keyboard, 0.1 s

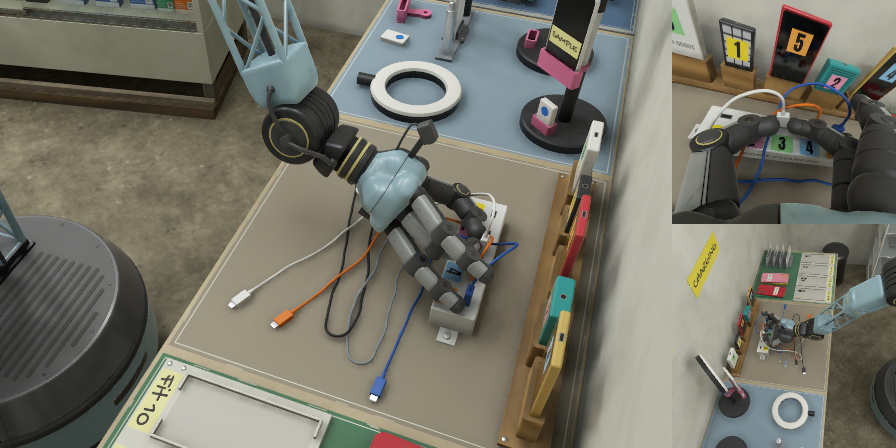R 182 665 585, 83 39 -40, -33 -22 -92, 8, tips 0 -18 160, 30 94 176, 0 14 161, -30 95 176. Camera 721, 0 73 68, 100 1 0

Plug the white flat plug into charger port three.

> f1 x8
